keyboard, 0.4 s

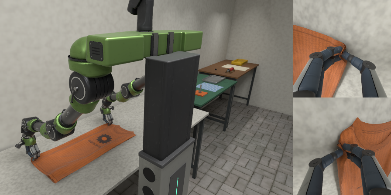R -282 844 1549, 22 96 -18, 75 -28 -59, 0, tips 0 -5 140, 12 9 145, -12 9 144. L -660 842 1081, 22 96 -18, -86 28 43, 0, tips 0 7 141, 12 -7 143, -12 -6 143. Base. Camera 1670, 1 36 93, 100 -3 0

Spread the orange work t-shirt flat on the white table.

R> w1
